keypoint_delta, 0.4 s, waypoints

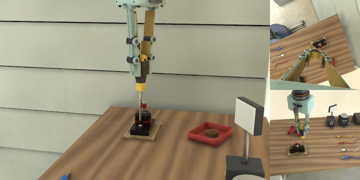R 16 177 947, 0 100 0, 70 0 72, 30. Camera 1234, 0 25 97, 100 0 0

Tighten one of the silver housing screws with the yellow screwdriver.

R499502500495500530506500470
